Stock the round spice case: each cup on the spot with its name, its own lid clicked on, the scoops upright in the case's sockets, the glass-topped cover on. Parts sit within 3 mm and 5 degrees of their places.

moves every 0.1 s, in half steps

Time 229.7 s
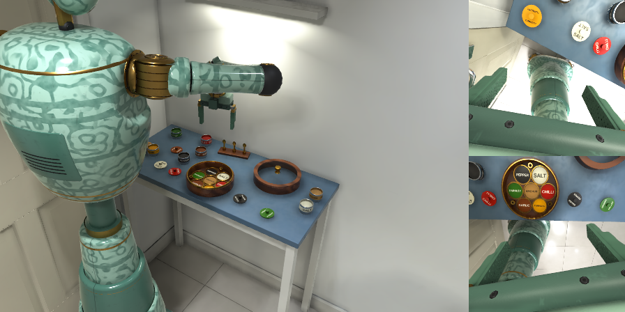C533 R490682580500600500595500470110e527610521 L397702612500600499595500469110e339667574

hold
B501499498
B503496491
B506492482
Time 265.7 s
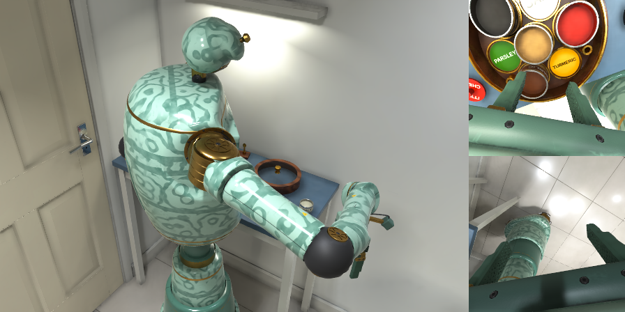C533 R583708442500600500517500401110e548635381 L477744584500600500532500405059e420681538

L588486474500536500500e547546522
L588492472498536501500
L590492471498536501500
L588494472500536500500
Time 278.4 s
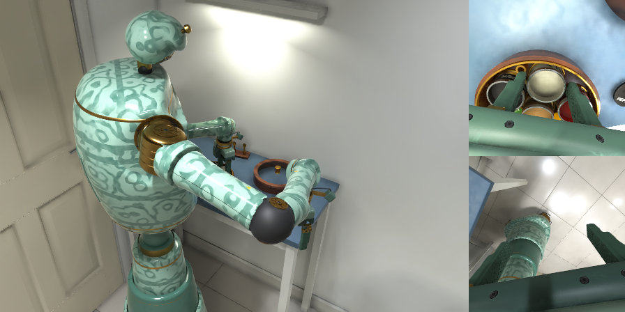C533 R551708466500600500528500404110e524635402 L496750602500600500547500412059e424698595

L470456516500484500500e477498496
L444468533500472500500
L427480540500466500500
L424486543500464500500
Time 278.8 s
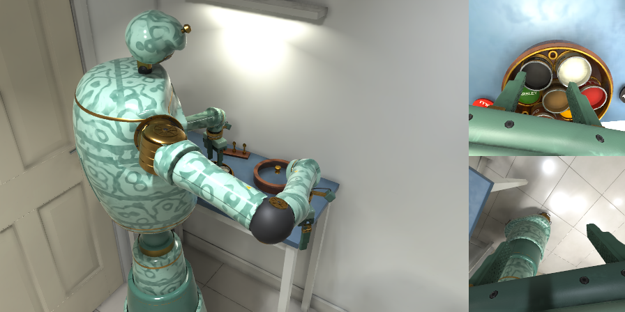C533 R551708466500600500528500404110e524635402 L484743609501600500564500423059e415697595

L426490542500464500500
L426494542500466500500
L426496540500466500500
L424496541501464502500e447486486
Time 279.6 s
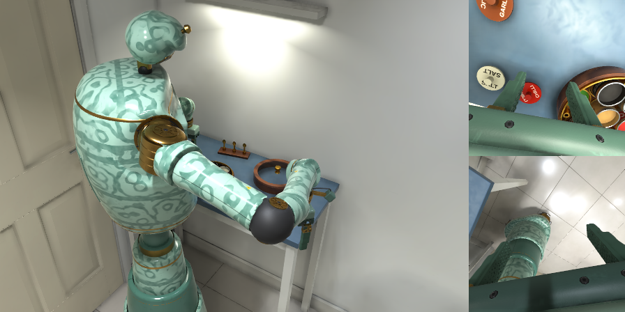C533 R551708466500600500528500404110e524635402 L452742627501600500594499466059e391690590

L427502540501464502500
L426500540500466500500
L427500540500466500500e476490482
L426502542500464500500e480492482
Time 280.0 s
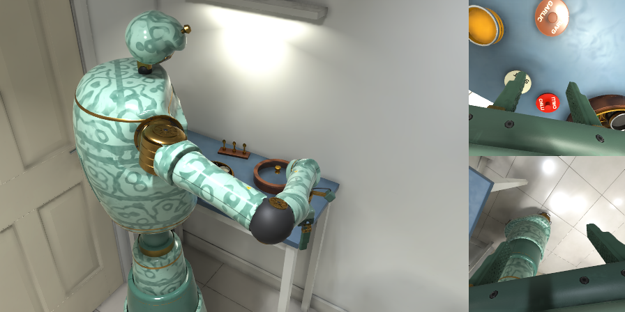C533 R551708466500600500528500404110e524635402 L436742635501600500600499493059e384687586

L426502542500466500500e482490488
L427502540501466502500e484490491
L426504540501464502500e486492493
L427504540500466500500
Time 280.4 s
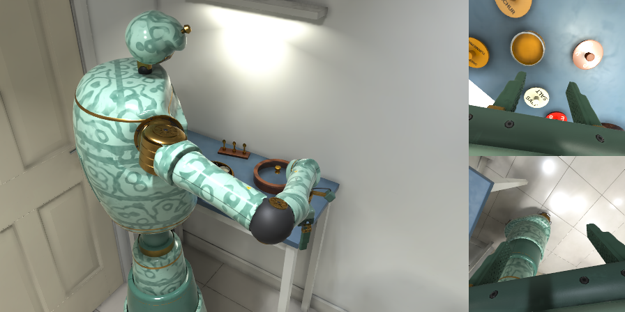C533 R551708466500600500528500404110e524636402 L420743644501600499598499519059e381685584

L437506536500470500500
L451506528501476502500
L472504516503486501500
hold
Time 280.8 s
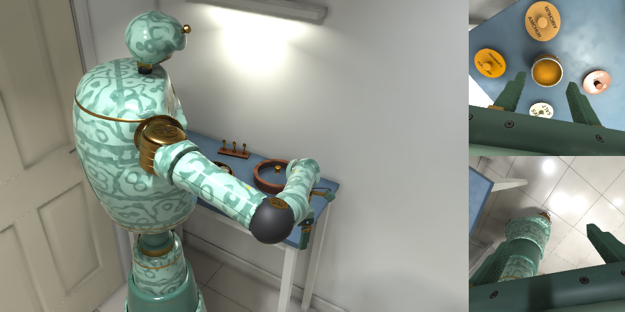C533 R551708466500600500528500404110e524635402 L411744649500600500594500533059e379684584

hold
hold
L503520497500500500507
L504538494
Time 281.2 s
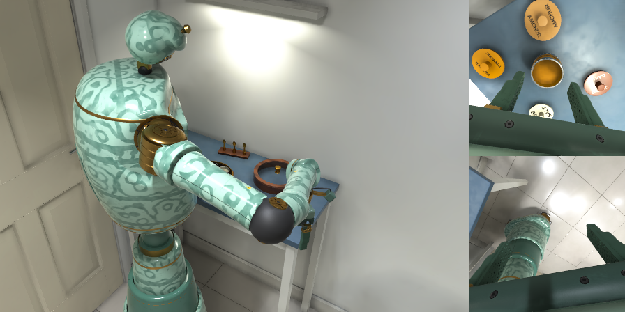C533 R551708466500600500528500404110e524635402 L412747648500600500594500533066e380684584

L504544494
L500542496
L499532498
L500518500
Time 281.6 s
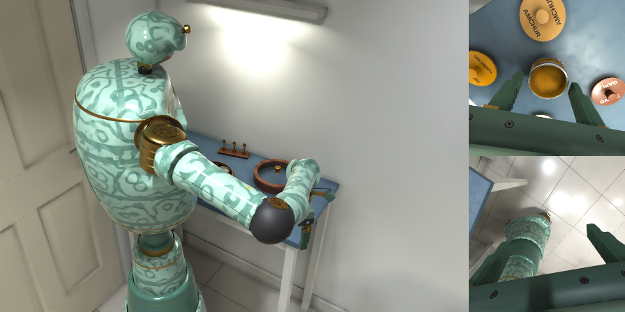C533 R551708466500600500528500404110e524635402 L412755648500600500594500533066e383687583

L500508500
hold
L500500500
hold
L500500500500500500479
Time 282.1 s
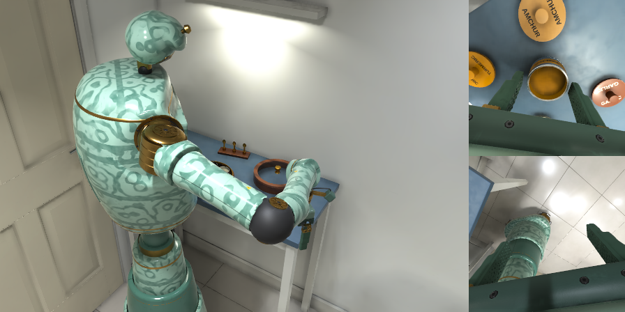C533 R551708466500600500528500404110e524635402 L412755647500600500594500533066e383687582

hold
hold
hold
L500496500
L506478493500502500490
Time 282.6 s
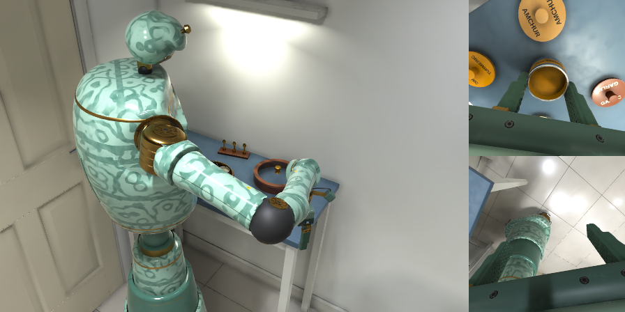C533 R551708466500600500528500404110e524635402 L412755647500600500594500533053e383687582

L515458483500504500500e493494492
L533450463500506500500e492496484
L551450445498508501500e492498480
L565460431498510501500
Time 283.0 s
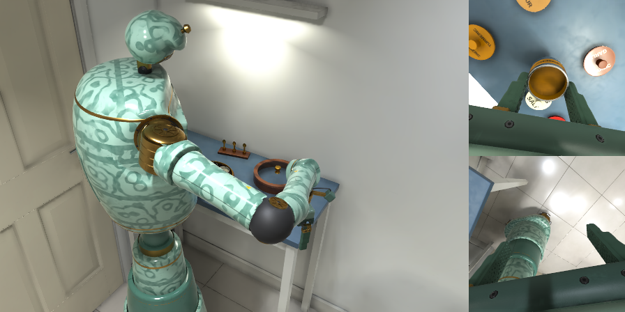C533 R551708466500600500528500404110e524635402 L421744639500600500596500528053e381686579

L572468426500512500500
L573476424497512499500
L572480422497512499500
L573484424498512501500e520518486
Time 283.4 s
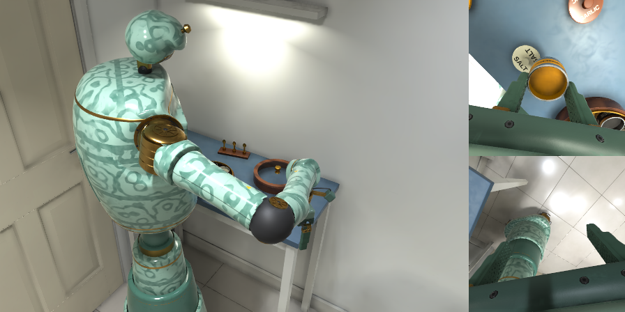C533 R551708466500600500528500404110e524635402 L437739622500600500598500519053e382688575

L577486422500512500500
L577488422499512498500
L574490421497512499500
L572494422497512499500
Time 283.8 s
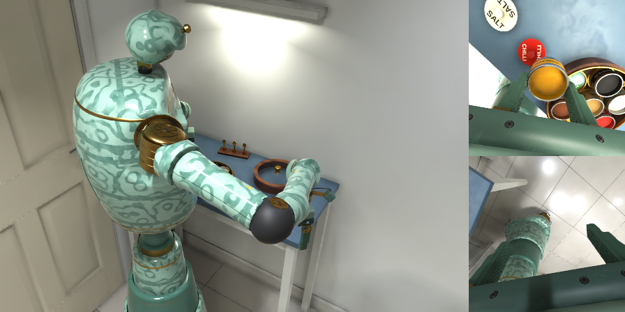C533 R551708466500600500528500404110e524635402 L453737606500600500599500510053e389692573

L573496424500512500500
L577498422500512500500
L577498422497510499500
L575500423497512499500
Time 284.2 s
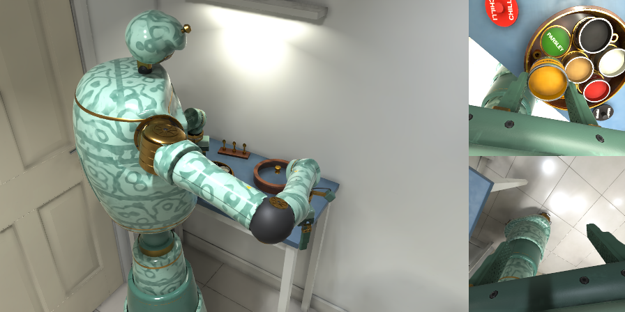C533 R551708466500600500528500404110e524635402 L469736589500600500600500502053e401699568

L568504428500512500500
L556508441500510500500
L541510456499506498500
L521506477
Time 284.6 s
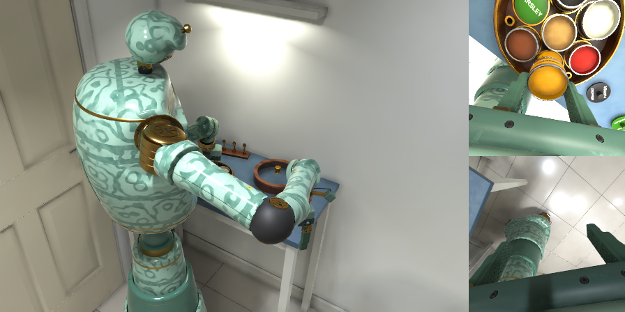C533 R551708466500600500528500404110e524635402 L480738578500600500600500495053e412702563

hold
L500498500
hold
L500502500
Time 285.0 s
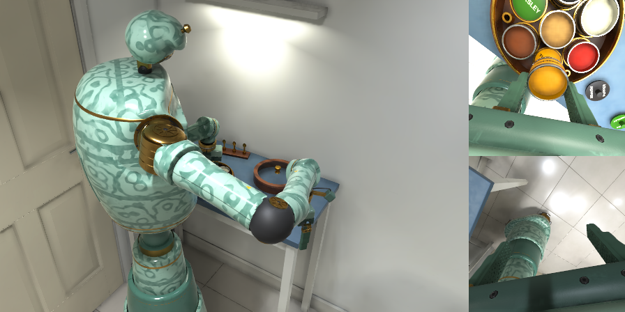C533 R551708466500600500528500404110e524635402 L481738578500600500600500495053e412702563

L500514500
L500526500
L500538500
L501546502
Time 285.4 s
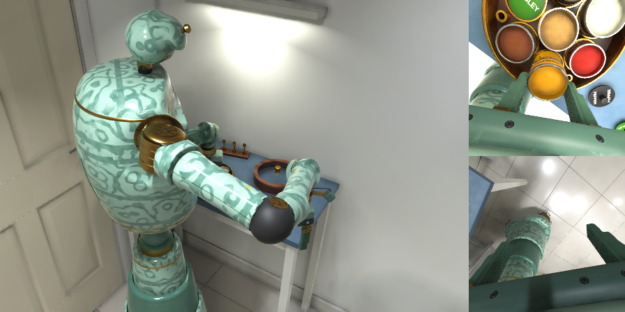C533 R551708466500600500528500404110e524635402 L481745578500600500600500495053e411702567

L499542503
L498532501e491498525
L499524498
L499518498
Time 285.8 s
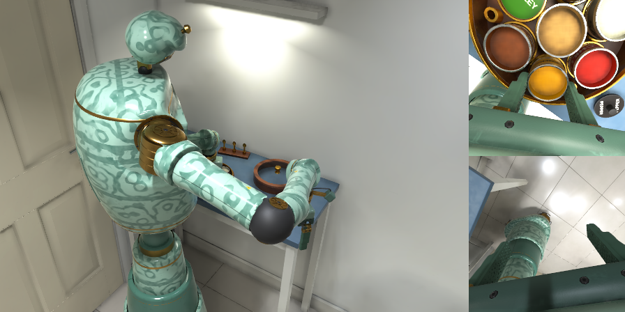C533 R551708466500600500528500404110e524635402 L481752578500600500600500495053e409701572

L500510500
hold
hold
hold
L500504500500500500510
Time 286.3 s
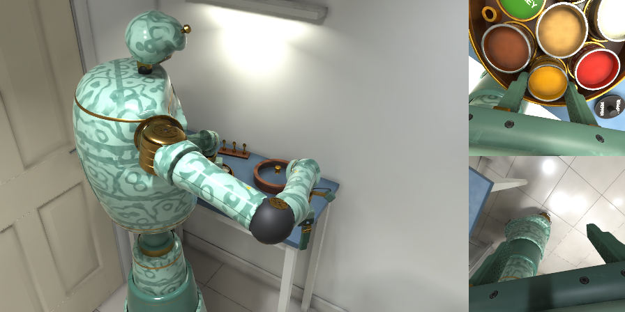C533 R551708465500600500528500404110e524635402 L481753578500600500600500495053e409701572

L500504500500500500506
hold
hold
L498486501500502500500
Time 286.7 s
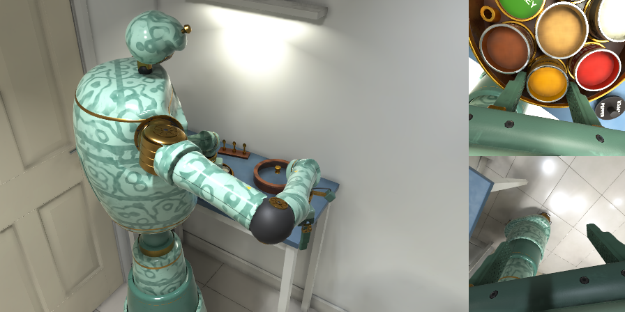C533 R551708466500600500528500404110e524635402 L481753578500600500600500495059e409701572

L498462501
L491452521500504500500
L476460555500512500500
L464470583501518502500e475486555
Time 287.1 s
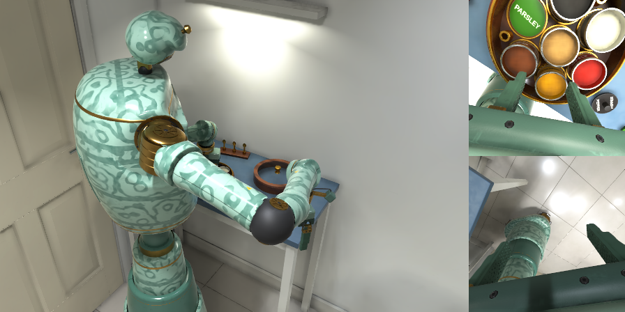C533 R551708465500600500528500404110e524635402 L477744585501600500599499489059e407701573

L460480595501520502500
L460488600500520500500
L459494598500520500500
L460496600500520500500
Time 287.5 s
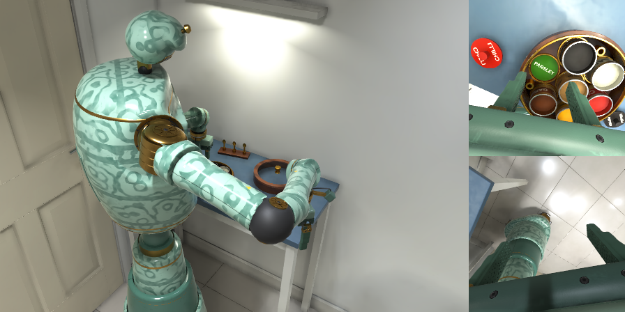C533 R551708466500600500528500404110e524635402 L468742607500600500596500474059e400695587

L460498600500520500500e472470550
L459498598501520502500e478472541
L458498601501520502500e481472540
L458500601503522501500e485472538
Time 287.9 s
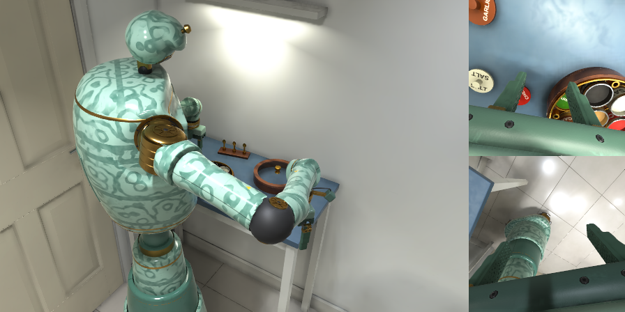C533 R551708466500600500528500404110e524635402 L460742628500600499591500459059e394689597

L460500600502522499500e490476534
L459500598500520500500e496478534
L459500598500520500500e502480533
L459500598503520501500e507480534
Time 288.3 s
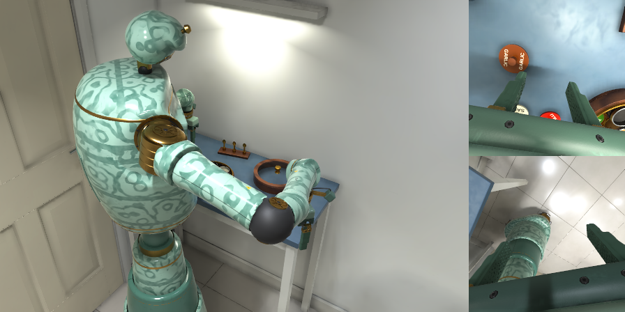C533 R551708466500600500528500404110e524635402 L451742650500600499584499445059e393684605

L459500598503520501500e511480534
L459500598502520499500e517482538
L460500600500520500500e523480541
L460502600503520501500e530478544
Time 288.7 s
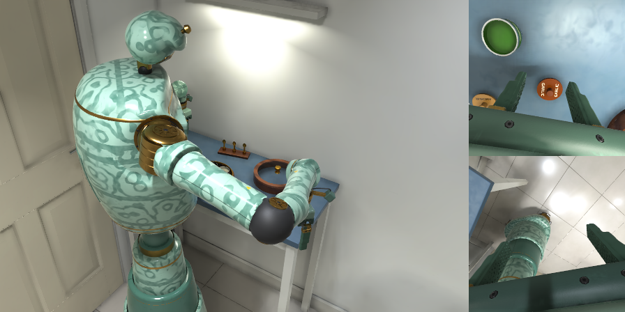C533 R551708466500600500528500404110e524636402 L442742671501600499575499434059e397679613

L458504596503520501500e537476544
L462504584503518501500e538478541
L473504567503514501500
L483504543503510501500
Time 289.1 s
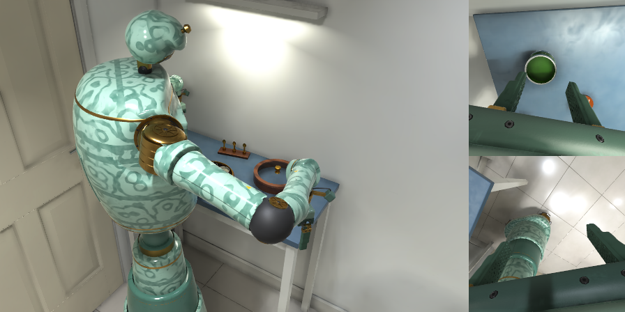C533 R551708466500600500528500404110e524635402 L435744688501600499566499425059e405674622

L492502518
hold
hold
hold
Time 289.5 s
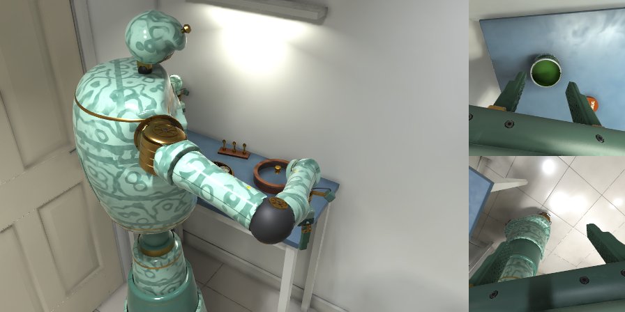C533 R551708466500600500528500404110e524635402 L434744689500600500565500424059e406673624

L494522496500500500507
L489542494
L493548494
L497542497501500502500
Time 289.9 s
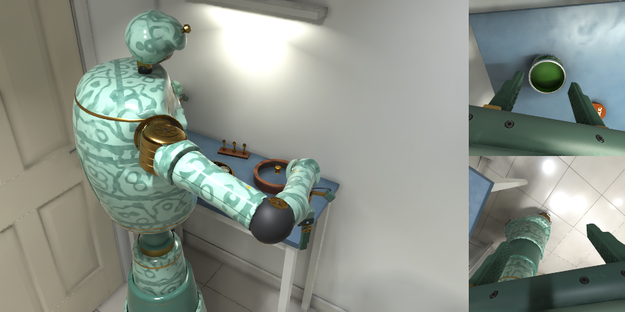C533 R551708466500600500528500404110e524635402 L433752688500600500565500424066e408675623

L497530499
L500520500500500500500
hold
hold
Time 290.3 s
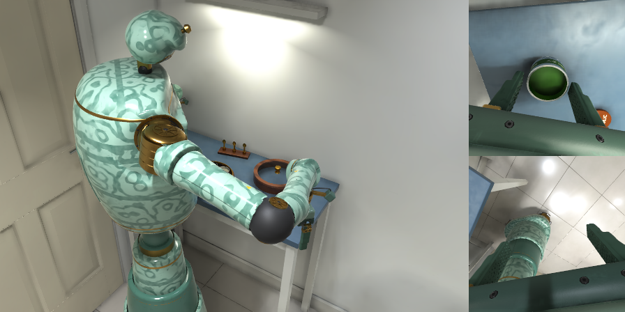C533 R551708466500600500528500404110e524635402 L433756688500600500565500424066e412676623

hold
hold
L500500500500500500479
hold
hold
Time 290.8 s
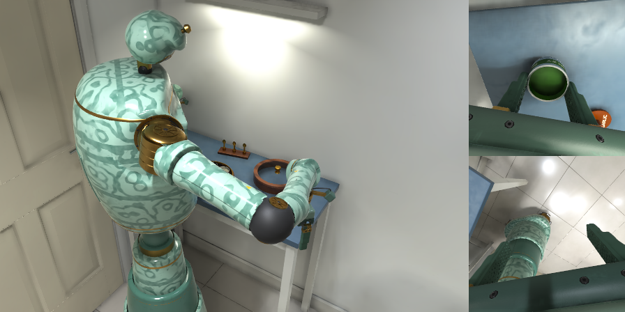C533 R551708466500600500528500404110e524635402 L433756688500600500565500424053e412676623

hold
L499496498
L503478492500504500500
L506458483500508500500
L516450459500518500500
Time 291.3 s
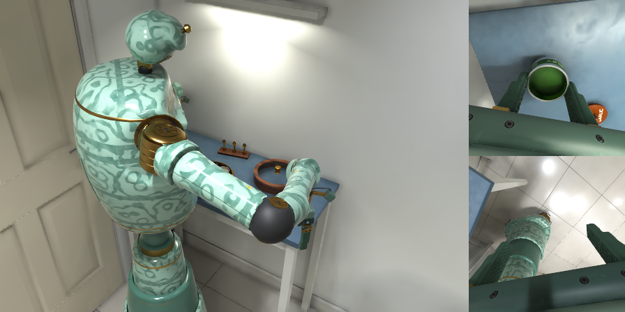C533 R551708466500600500528500404110e524635402 L434751686500600500563500422053e407676622

L525452434500528500500
L529460422498534501500
L530470419497534499500
L534476418497536499500
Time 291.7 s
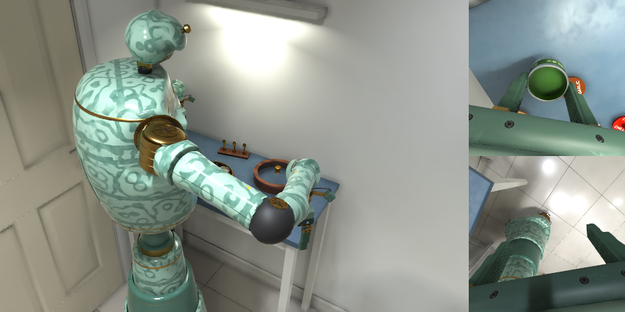C533 R551708466500600500528500404110e524635402 L440743671500600501544501410053e395677615

L534480418498536501500
L532484418498536501500e479504478
L531488417498536501500e481506480
L532488418498534501500e485504484
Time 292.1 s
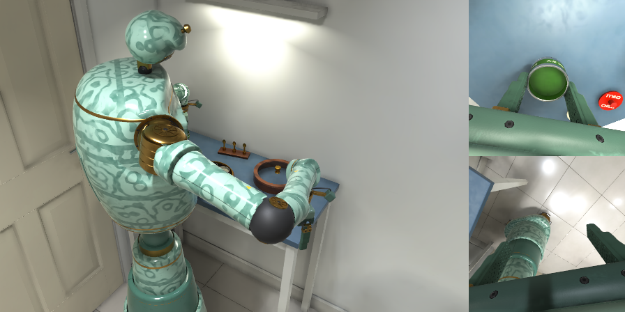C533 R551708466500600500528500404110e524635402 L447739654500600501519501402053e390677610

L532490418498534501500
L533492420497536499500
L532494418497536499500
L532496418498534501500e502506493
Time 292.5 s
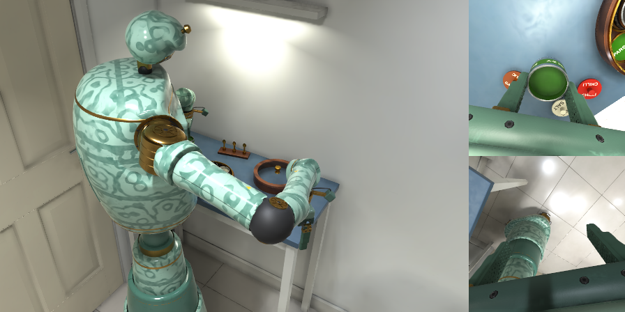C533 R551708466500600500528500404110e524635402 L454737637500600500493500400053e388678608

L532496418500534500500e508510493
L533498420500536500500e509510496
L533498420498536501500e515512500
L533500420498536501500
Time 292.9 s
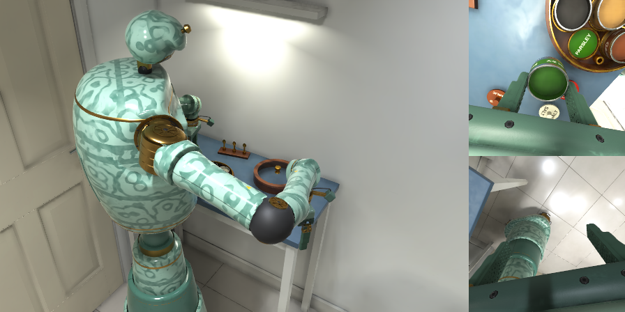C533 R551708466500600500528500404110e524635402 L461737619499600500467500406053e390680607

L531504421499534498500
L527508433499528498500
L522510446498522501500
L512506471498512501500e512514491
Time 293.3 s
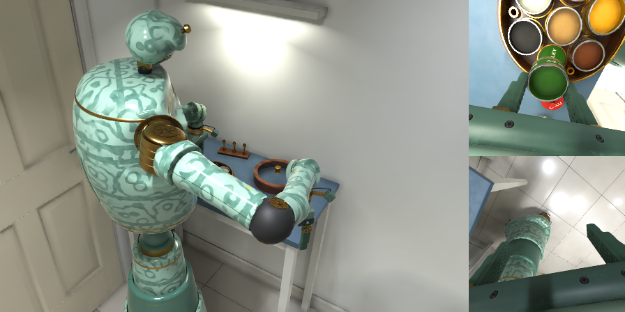C533 R551708466500600500528500404110e524635402 L467738605500600500448500415053e395683607

hold
hold
hold
hold
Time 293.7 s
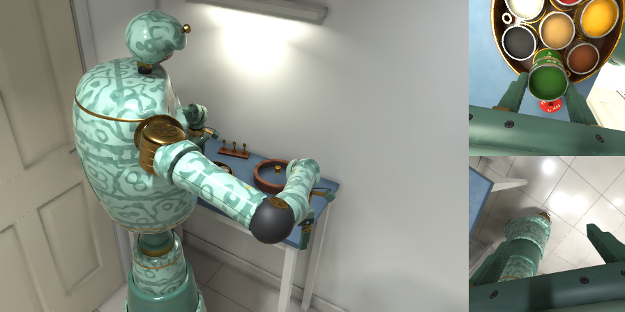C533 R551708466500600500528500404110e524635402 L468738604500600500446500416053e395684606

hold
L497514499
L496528500
L496540501
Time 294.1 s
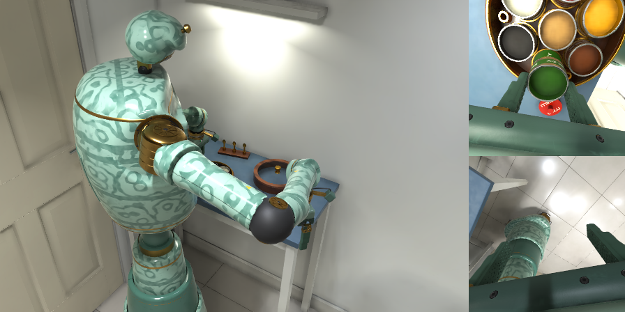C533 R551708466500600500528500404110e524635402 L467743604500600500446499416053e395685604

L498546501
L500542500
L500532500
L499524498
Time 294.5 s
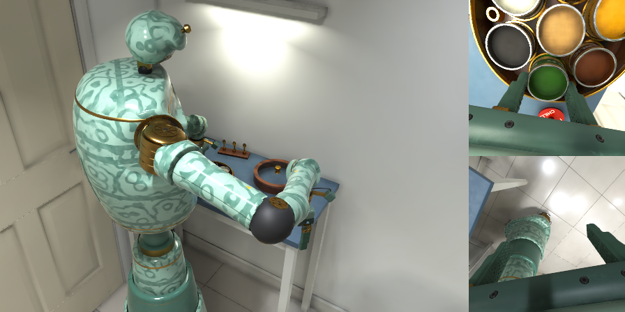C533 R551708466500600500528500404110e524635402 L467751604500600500446499416053e396687601

L500518500
L500510500e501506491
hold
hold
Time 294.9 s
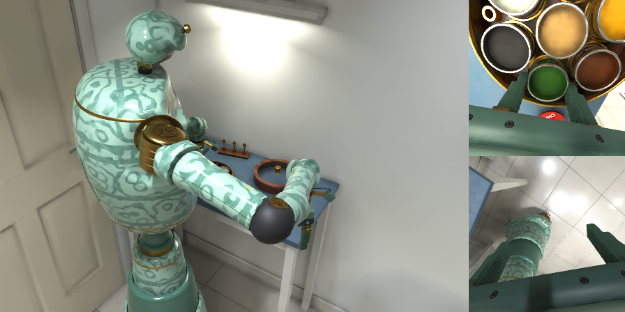C533 R551708466500600500528500404110e524635402 L467753604500600500446500416053e396688600

L500502500500500500510
L500502500500500500506
hold
hold
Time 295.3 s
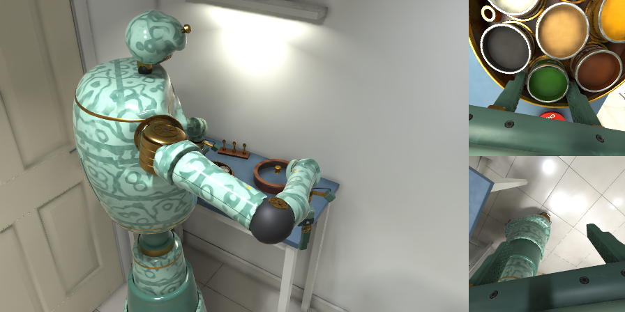C533 R551708466500600500528500404110e524635402 L467753604500600500446500416059e396688600

L499494498
L497472499
L493452505500494500500
L475456525500482500500
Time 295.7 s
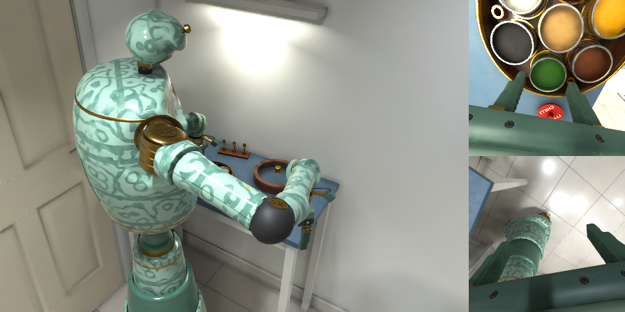C533 R551708466500600500528500404110e524635402 L466747605500600500449500414059e395686601

L454470542500470500500e458472502
L443484551500464500500e451472491
L442492553500462500500e454474488
L442496553500462500500e458478487
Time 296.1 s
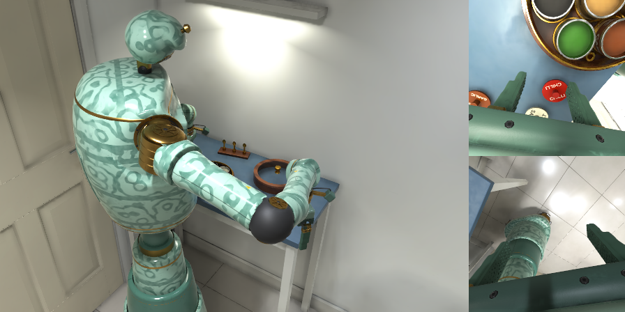C533 R551708466500600500528500404110e524635402 L454743616500600500474500403059e385680601

L442498553500462500500e464480484
L443500551500462500500e469482482
L442500553501462502500e474484482
L441502551501464502500
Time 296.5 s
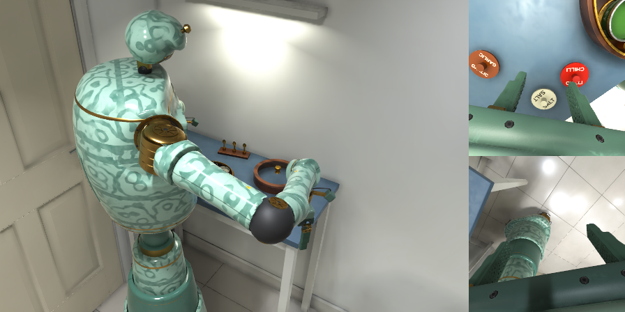C533 R551708466500600500528500404110e524635402 L442743627500600499502499400059e378676597

L442502553502462499500
L443500553502462499500
L443500553501464502500
L442502553501464502500
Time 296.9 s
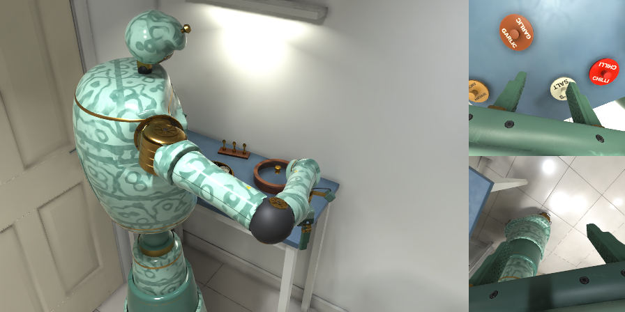C533 R551708466500600500528500404110e524635402 L429744638500600500530500405059e374674595

L443502553500462500500e494500491
L442502553500462500500
L443504551500464500500
L443504551503462501500
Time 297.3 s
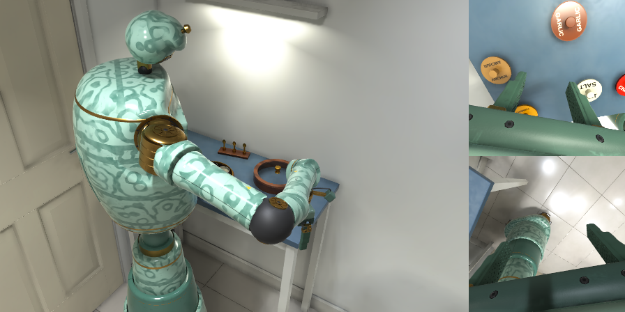C533 R551708466500600500528500404110e524635402 L416745649500600499555499417059e373673594

L443504553503462501500
L442506553500462500500
L443508553500464500500
L450512548503468501500
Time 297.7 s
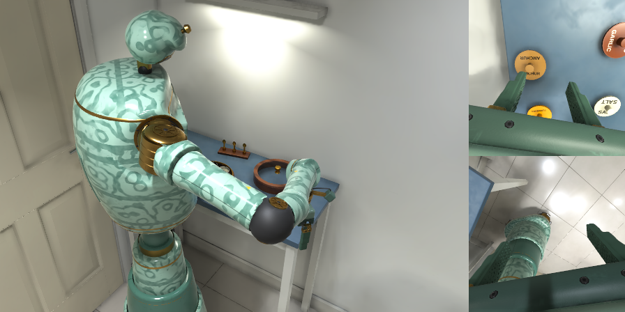C533 R551708466500600500528500404110e524635402 L404746660500600499576499435059e374672597

L459512538503474501500
L477508522500484500500
hold
hold
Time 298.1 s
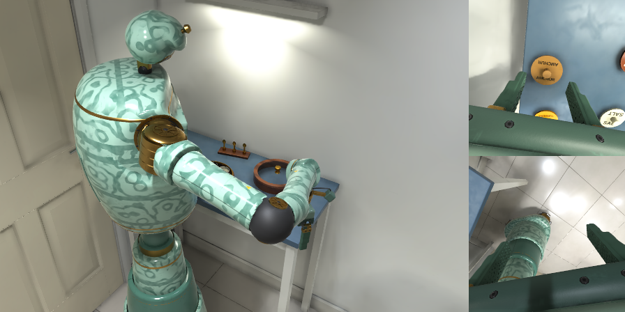C533 R551708466500600500528500404110e524635402 L400748664500600499582499443059e376673600

hold
Le506510493
Le519532484
L498498501e535552475
